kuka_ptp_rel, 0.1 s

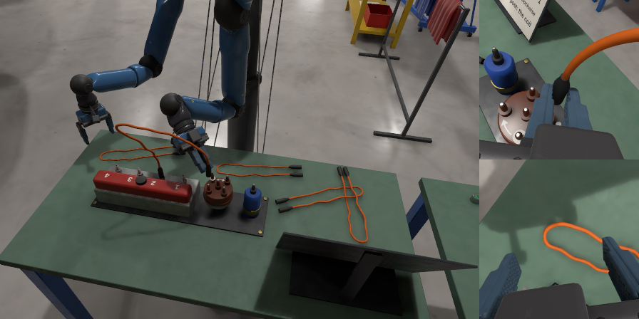R joints -24 28 79 0 -106 102, 554 -4 102, 1 1 -100, -98 -21 -1, 94. L joints 16 -8 132 -55 -101 58, 321 472 223, -8 82 -57, 99 11 1, 16. Torso joints 787. Base. Camera 618 1104 930, -40 -60 -70, -85 53 3

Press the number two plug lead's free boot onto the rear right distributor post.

R: PTP_REL {A1 0.00, A2 -0.03, A3 0.06, A4 0.00, A5 -0.02, A6 0.00}
L: PTP_REL {A1 -0.13, A2 -0.68, A3 -1.23, A4 0.22, A5 1.00, A6 1.67}
L: GRIP(0.0)
